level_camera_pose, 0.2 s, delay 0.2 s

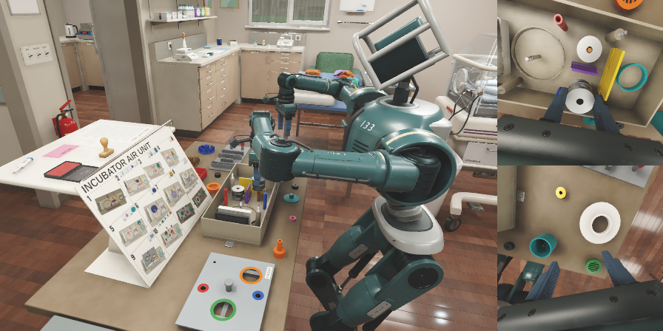R 159 473 1281, 0 100 0, -27 0 96, 72. L 43 527 944, 0 100 0, 24 0 97, 41. Base. Camera 630, 1 45 89, 100 -2 0
R540618570500600500473500596072 L511632486500600500524500597041 B500500500

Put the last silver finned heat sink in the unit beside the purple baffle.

R540618570500600500474500596072 L511636486500600500524500597035
